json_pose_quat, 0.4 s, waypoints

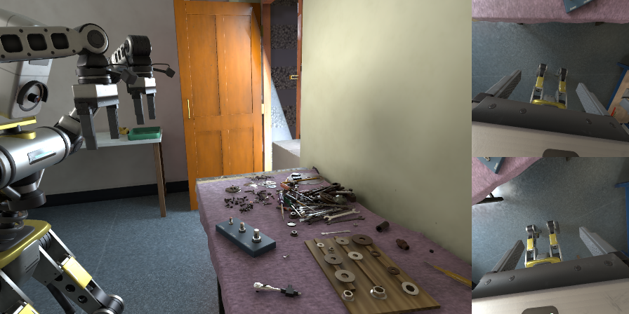R 368 -160 357, 0 0 -100, 0 -100 0, 110. L 392 91 373, 0 0 -100, 0 -100 0, 110. Base. Camera 672 -808 472, -1 97 -25, 100 0 -4
{"right": {"position": [0.368, -0.160, 0.357], "rotation": [0.000, 1.000, 0.000, 0.001], "gripper": 0.110}, "left": {"position": [0.392, 0.091, 0.373], "rotation": [0.000, 1.000, 0.000, 0.002], "gripper": 0.110}, "base": [0.000, 0.000, 0.000]}

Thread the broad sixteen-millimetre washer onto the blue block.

{"right": {"position": [0.369, -0.162, 0.357], "rotation": [0.000, 1.000, 0.000, 0.000]}, "left": {"position": [0.393, 0.090, 0.373], "rotation": [0.000, 1.000, 0.000, 0.000]}, "base": [0.101, -0.008, -0.163]}
